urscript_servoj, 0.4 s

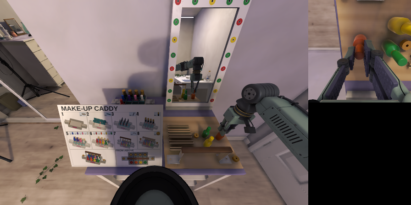R joints 107 97 -81 110 99 -96 5, 518 -358 87, 1 0 -100, 0 100 0, 16. Torso joints 601. Base. Camera 238 0 554, 72 0 -70, 1 -100 0
servoj([1.8630, 1.6866, -1.4065, 1.9270, 1.7329, -1.6734, 0.0787])
rq_move(221)
set_torso([0.601])
set_base([0.000, 0.000, 0.0000])

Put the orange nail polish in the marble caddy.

servoj([1.8584, 1.7269, -1.3580, 1.9054, 1.7854, -1.7076, 0.0752])
rq_move(233)
